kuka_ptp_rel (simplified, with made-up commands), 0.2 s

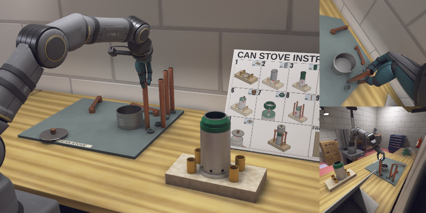R joints 13 43 3 58 18 47 -34, 663 -65 173, 0 0 -100, 97 24 0, 22, tips 12 22 104, 18 56 105, 4 56 105. Torso joints 525. Base. Camera -420 -670 573, 83 43 -36, 44 -90 -5

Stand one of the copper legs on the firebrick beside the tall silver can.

PTP_REL {A1 0.08, A2 0.02, A3 0.01, A4 -0.05, A5 0.03, A6 0.04, A7 -0.08}
GRIP(14.4)
SET_thumb({thumb_x 0.1, thumb_y 1.6, thumb_z 1.0})
SET_index({index_x 0.0, index_y -3.0, index_z 0.0})
SET_middle({middle_x 0.0, middle_y -3.0, middle_z 0.0})
